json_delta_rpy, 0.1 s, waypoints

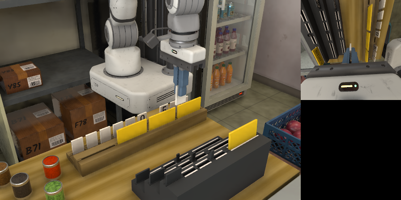R 259 489 199, 0 0 -100, -11 -99 0, 4. Base. Camera 787 949 558, -59 -64 -49, -73 68 -1

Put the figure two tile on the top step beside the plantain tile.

{"arm": {"position": {"x": 23.3, "y": 80.5, "z": 7.6}, "rotation": {"roll": 0.4, "pitch": -0.1, "yaw": 0.9}, "grip": 0.00}}
